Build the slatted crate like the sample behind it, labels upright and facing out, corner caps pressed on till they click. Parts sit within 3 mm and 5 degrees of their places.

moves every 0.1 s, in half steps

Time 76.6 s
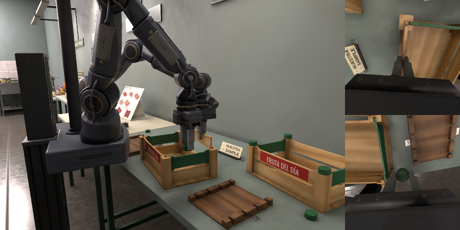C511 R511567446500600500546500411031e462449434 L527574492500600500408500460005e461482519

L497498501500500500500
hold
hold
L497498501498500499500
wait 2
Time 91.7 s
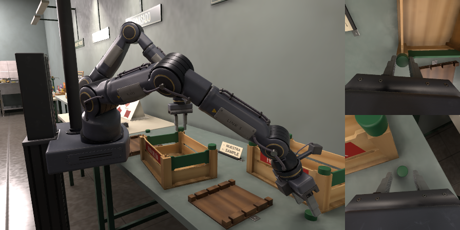C511 R593599406549587511521500402052e500505411 L507577539500600500405500470030e453461545

L497524501
L497524501
L497524501
hold
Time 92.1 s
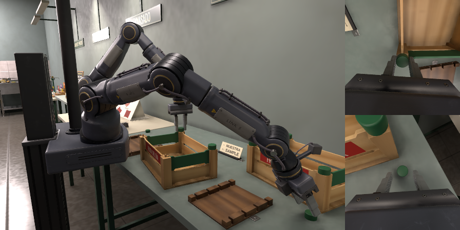C511 R593599406549587511521500402052e500505411 L507577539500600500405500470031e453462545

R499498502
hold
R501498503 L497518501
R505508503 L497510501
R512518504498502499500 L497502501
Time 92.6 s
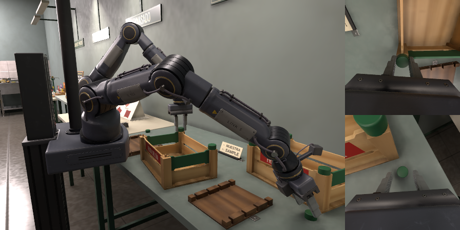C511 R594601406549587511521500402052e500506411 L507577539500600500405500470030e453462545

R513524505 L497500501
R512518504498500499460 L497500501500502500515
R505512503500500500460
R500502500500500500460
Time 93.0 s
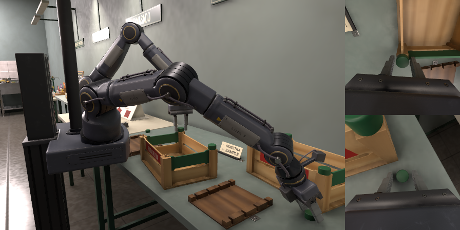C511 R597605407549587510521500402040e503511413 L507578539500600500404500471045e453462545

R497498501500500500460
R497496501500500500467
R497498501
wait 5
R491490504501496498500 L496490503
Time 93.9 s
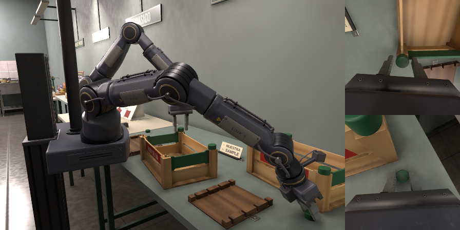C511 R596605407549587510521500402030e503511413 L507578539500600500404500471045e453462545

R479480510501492498500 L495478506500500500507
R454456524500484500500 L487460521
R427430537500474500500 L477450540
R402406547500462500500 L462456570
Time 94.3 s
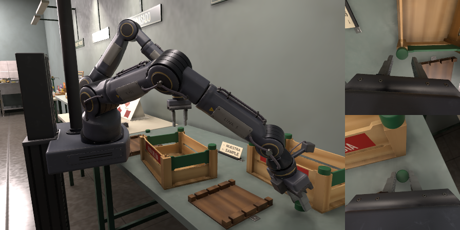C511 R588597411548586515531500405030e496500409 L505571543500600500404500471045e448457548

R390398554500456500500 L451476592500502500500
R385394558500454500500 L447490605
R383398558500454500500 L444496611502502501500
R382416557502454501500 L441498611502502501500
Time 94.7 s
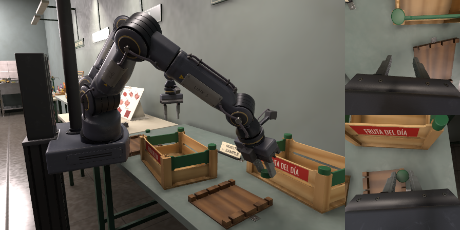C511 R566576422541586529558499419030e478479404 L494567564500600500404500472052e440452560

R381436558502454501500 L441500611500504500500
R381464558502454501500 L442500610
R381484558502454501500 L444500611500502500500
R379496558502454501500 L441500611502502501500
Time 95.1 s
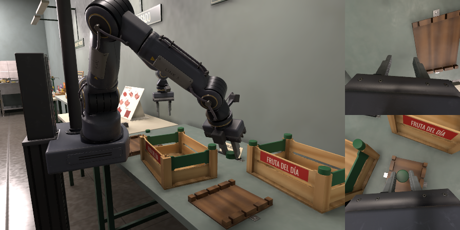C511 R545568432532586539578499438030e463469405 L484567583500600499403500474052e433450573

R380496556500454500500 L441502611
R378498555500452500500 L441510611500502500500
R378498555502454501500 L443526612500502500500
R381498554501454503500e459476515 L444552611
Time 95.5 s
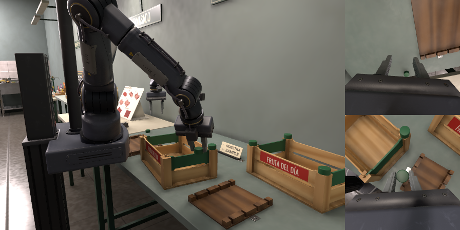C511 R517568444516586548595499470030e453463407 L471570609500600500403500476052e428451584

R384498551499456502500 L445578609503502499500
R394502545500460500500 L443594608501504498500
R409506539502466501500 L443600608
R437512527502476501500 L448594599500502500500
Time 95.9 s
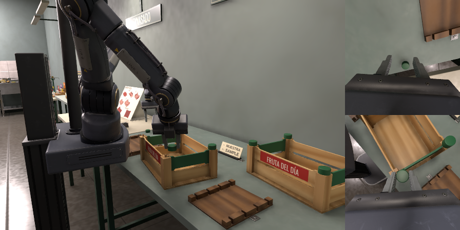C511 R496568453501586550600500498030e446458411 L460588631500600500403500477052e432462601

R466516514500486500500 L456582583
R487512504 L470552554
L483526529
L493508510
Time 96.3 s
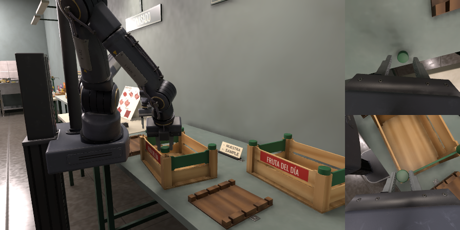C511 R491571456498586550600500504030e447459410 L453600643500600500402500478052e433473612

hold
hold
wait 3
R499500497 L499498497
hold
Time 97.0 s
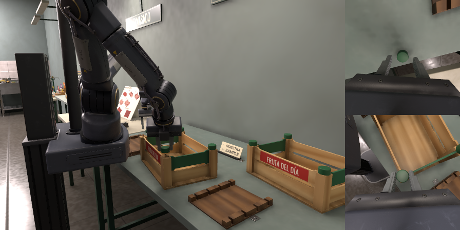C511 R492571455498586550600500504030e447459410 L453601644500600500402500478052e433473613

R499500497
hold
hold
R498504499
R498508499
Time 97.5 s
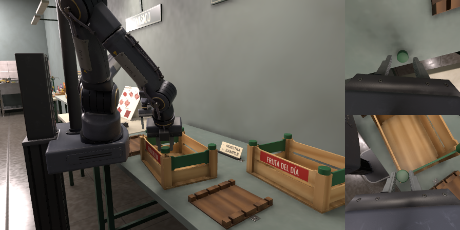C511 R492571455498586550600500504030e447459409 L453601644500600500402500478052e433473612

R498514499
R497516501
R497518501
R498518499
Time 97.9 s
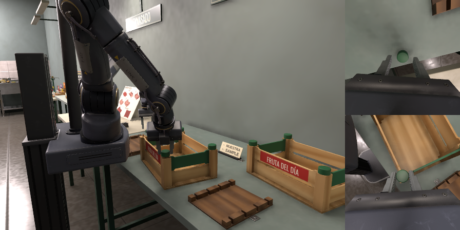C511 R492575455498586550600500504030e449462407 L453601644500600500402500478052e433473612

R498516499
R498516499
R498520499
R498520499497502501500
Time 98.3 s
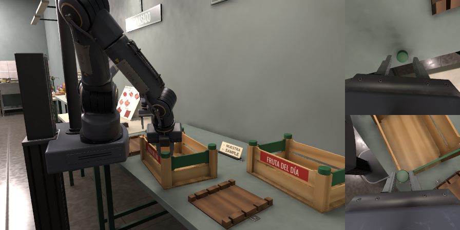C511 R492576455498586551600500504031e449464405 L453601644500600500402500478052e433473613

R498518499 L501498498
hold
hold
R498508499 L501508498500502500500
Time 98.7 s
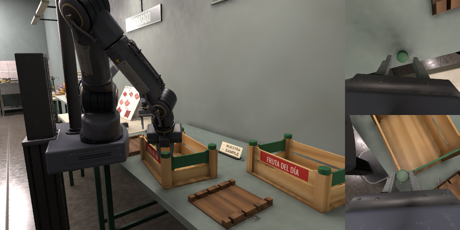C511 R492576455498586551600500504030e450464405 L453601644500600500402500478052e433473613

R498502499 L501518498
R498500499 L498526499
R498500499498500499515 L498524499502500501460
L498514499500500500460
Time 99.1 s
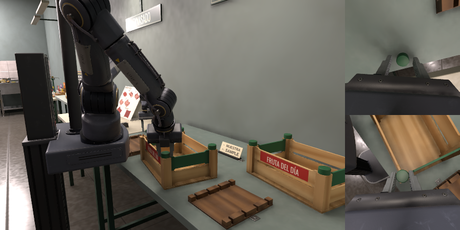C511 R492576455498586550600500503030e450463406 L453606644500600500402500479052e434477614

L499504497500502500460
hold
hold
L498500499501500498462
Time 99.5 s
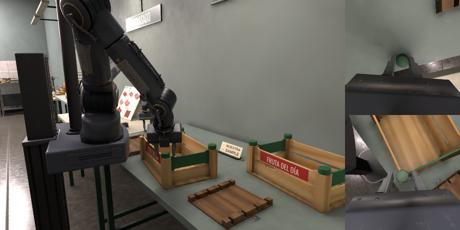C511 R492576455498587550600500503045e450463406 L453606644500600500402500480031e435477615

hold
hold
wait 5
R498492499 L499494493
R497482501 L500482482
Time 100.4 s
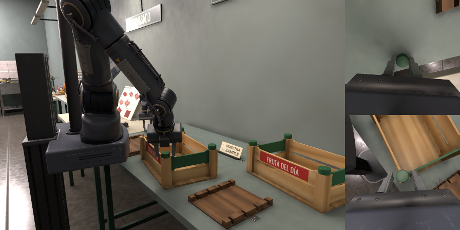C511 R492576455498587550600500503045e449463406 L453606643500600500402500480030e434477614

R496456503 L503456454e491456469
R494436508 L503436428500502500500
R491436513e476438582 L504432421500504500500
R490450520e493442597 L503442432
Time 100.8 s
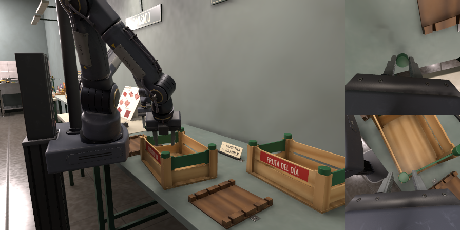C511 R491565457498587549600500503045e445453418 L454595631501600501402501481030e432466605

R489456521502498501500e515440631 L504446439499502502500
R489458521e532444662 L504444435499502502500
R491464518e530460650 L506426413499504502500
R495472513 L505412393500504500500
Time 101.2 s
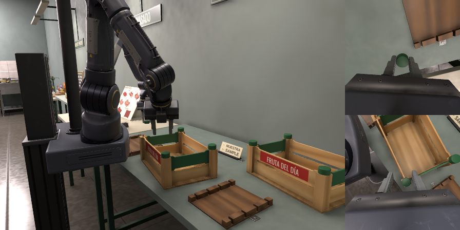C511 R489557461497587549600501504045e449442447 L455583617500600500402500483030e428455592

R496482504 L507416376500506500500
L507440376
L508466374497504501500
L508486378497506501500
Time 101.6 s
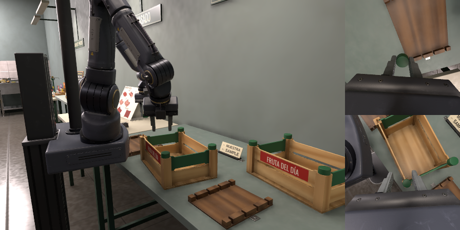C511 R489555462498587550600500504045e449441453 L457570595500600501401500485030e417445577

L509496377
L509500377500504500500
L508500378500504500500
L508500378498506499500
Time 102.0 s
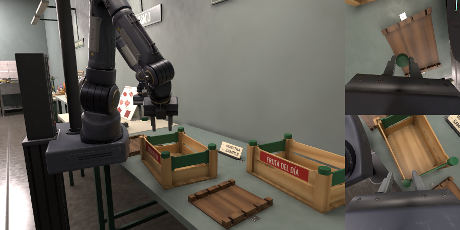C511 R489555462497587550600501504045e449441453 L459569566499600501401499489030e420443566

L509500377498506499500
L508500378498506499500
L508498374
L509498377498504499500
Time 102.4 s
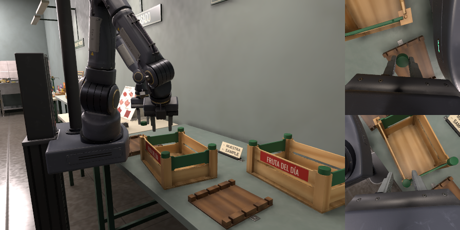C511 R489555462497587550600501504045e449441453 L461569541500600501400500493030e422444551

L507502389498504499500
L506506409497504501500e517512453
L504512439e521512468
L503516468498502499500e520512479
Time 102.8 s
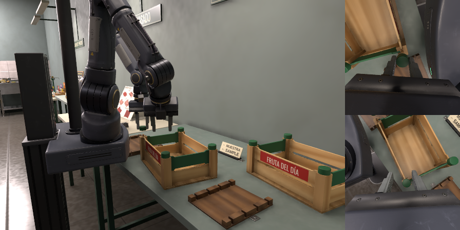C511 R489555461497587550600501504045e449441453 L463570522499600501400499495030e425446540

L500512487
hold
hold
hold
L499500502
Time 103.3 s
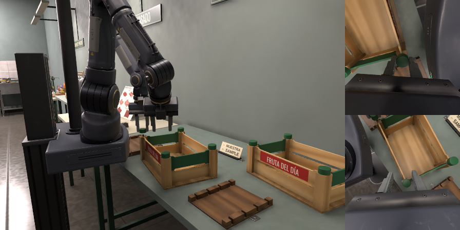C511 R489555461497586550600501504045e449441453 L463572520500600500400500496030e427447539

hold
R498498504
hold
R496498503
hold
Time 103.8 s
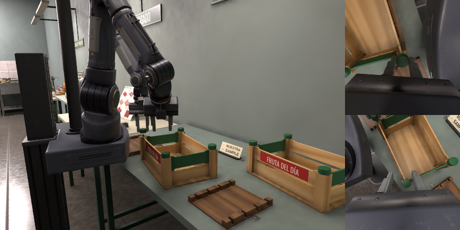C511 R489555462497586550600501504045e449441453 L463572520500600500400500496030e427447539

hold
L497504501
L497508501
L497512501
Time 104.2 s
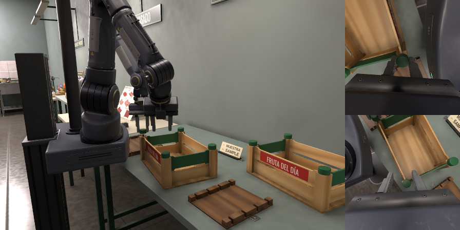C511 R489555462497586550600501504045e449441453 L463573520500600500400500496030e427447538

L497514501
L497516501
L499518502
L499518502
